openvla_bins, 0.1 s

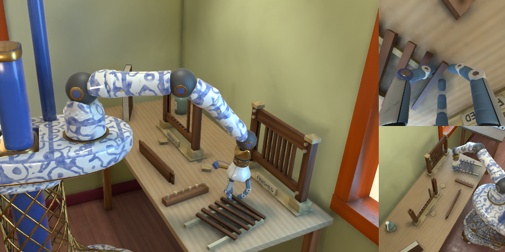R 172 267 1544, -13 86 49, 67 -29 69, 30, tips 0 -23 146, 20 11 147, -20 12 146. Base. Camera 1635, 4 -90 -44

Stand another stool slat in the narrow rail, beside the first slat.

128 128 128 128 128 128 43 128 130 128 126 127 128 130 127 128 128 128 128
